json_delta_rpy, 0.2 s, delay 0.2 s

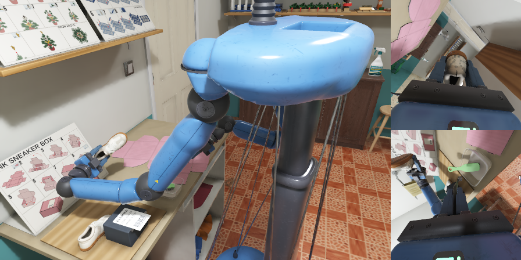R 320 20 174, 51 65 -57, -41 -40 -82, 9. L 621 212 202, 32 -95 4, 49 20 85, 45. Base. Camera -282 793 807, 51 -73 -46, -83 -56 -3

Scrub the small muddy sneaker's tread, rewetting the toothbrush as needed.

{"right": {"position": {"x": 0.1, "y": 0.4, "z": -32.4}, "grip": 0.00}, "left": {"grip": 0.38}}
